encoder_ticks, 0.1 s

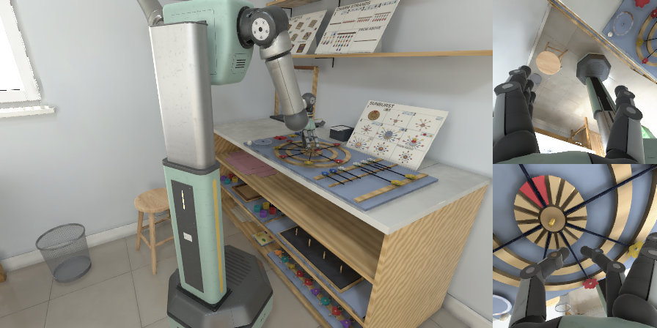R joints 13 15 -26 90 55 -111 106, 482 -254 871, -9 -7 -99, -75 -65 11, 17, tips 0 -18 145, 23 103 129, 0 17 147, -23 102 129. L joints 161 52 -139 121 -84 39 -127, 410 331 1314, 0 0 -100, 0 -100 0, 126, tips 0 76 145, 23 -74 147, 0 -74 147, -23 -74 147. Torso joints 888. Base. Camera -786 -691 1308, 78 50 -38, 54 -84 -2
2201,2217,1756,3070,2678,781,3258,17,0,-18,145,23,103,129,0,17,147,-23,102,129,3885,2641,470,3427,1095,2492,606,126,0,76,145,23,-74,147,0,-74,147,-23,-74,147,888,0,0,2048

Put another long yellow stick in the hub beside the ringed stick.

2131,2239,1859,3126,2611,812,3040,17,0,-18,145,23,102,129,0,16,147,-23,102,129,3885,2641,470,3427,1095,2491,606,126,0,76,145,23,-74,147,0,-74,147,-23,-74,147,888,0,0,2048
